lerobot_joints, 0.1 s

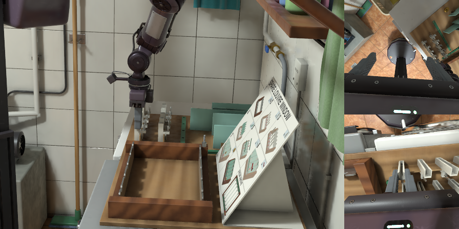R joints 75 72 -123 124 -51 -28 -2, 267 -283 82, 0 0 -100, 71 70 0, 13. L joints 135 12 -115 88 -78 45 161, 482 36 478, 0 0 -100, 0 -100 0, 110. Torso joints 914. Base. Camera -783 -1547 669, 65 69 -32, 73 -68 4
{"right_j1.pos": 75.3, "right_j2.pos": 72.5, "right_j3.pos": -122.5, "right_j4.pos": 123.9, "right_j5.pos": -50.9, "right_j6.pos": -28.0, "right_j7.pos": -2.0, "right_grip.pos": 12, "left_j1.pos": 135.4, "left_j2.pos": 11.5, "left_j3.pos": -115.2, "left_j4.pos": 88.2, "left_j5.pos": -77.9, "left_j6.pos": 44.6, "left_j7.pos": 161.4, "left_grip.pos": 100, "t1.pos": 914.0, "forward.pos": 0.0, "left.pos": 0.0, "turn_left.pos": 0.0}

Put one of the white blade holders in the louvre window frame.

{"right_j1.pos": 76.0, "right_j2.pos": 73.0, "right_j3.pos": -122.1, "right_j4.pos": 125.0, "right_j5.pos": -52.2, "right_j6.pos": -27.9, "right_j7.pos": -1.3, "right_grip.pos": 0, "left_j1.pos": 135.4, "left_j2.pos": 11.6, "left_j3.pos": -115.2, "left_j4.pos": 88.3, "left_j5.pos": -77.9, "left_j6.pos": 44.5, "left_j7.pos": 161.4, "left_grip.pos": 100, "t1.pos": 914.0, "forward.pos": 0.1, "left.pos": 0.0, "turn_left.pos": 0.0}
